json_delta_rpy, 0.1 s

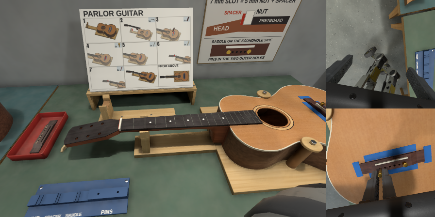R 149 -672 983, 1 5 -100, 90 -43 -1, 8. L 269 328 1033, 0 -1 -100, 65 -76 0, 110. Base. Head -30 41. Camera 113 -42 1281, 65 -38 -66, -50 -87 0

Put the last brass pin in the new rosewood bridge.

{"right": {"position": {"x": 0.1, "y": -0.1, "z": -1.3}, "grip": 0.00}}
